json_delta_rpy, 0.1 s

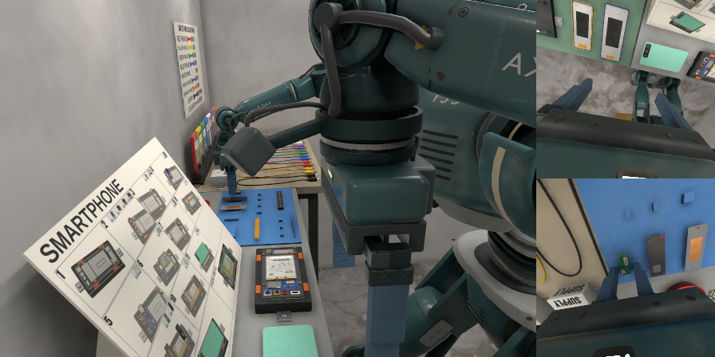R 482 -455 843, 0 0 -100, 0 100 0, 28. L 301 315 1051, 0 0 -100, 0 -100 0, 110. Base. Camera 368 562 1248, 1 -94 -35, -100 1 -5

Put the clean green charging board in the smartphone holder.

{"right": {"rotation": {"roll": 0.1, "pitch": -0.2, "yaw": 0.0}, "grip": 0.20}}
